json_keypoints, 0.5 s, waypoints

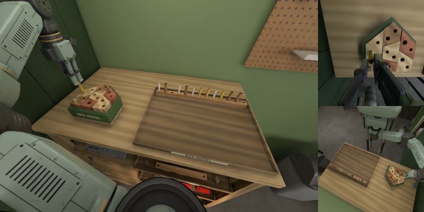R 667 374 172, -1 -2 -100, -19 -98 2, 12. Base. Head 2 45. Camera 237 3 450, 71 2 -70, 3 -100 0
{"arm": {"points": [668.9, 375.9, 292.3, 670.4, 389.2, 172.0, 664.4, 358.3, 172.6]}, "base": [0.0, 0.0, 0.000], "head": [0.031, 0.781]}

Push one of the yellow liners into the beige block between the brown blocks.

{"arm": {"points": [668.8, 376.1, 246.7, 670.0, 387.9, 126.5, 664.6, 359.6, 127.1]}, "base": [-0.1, 0.0, 0.000]}
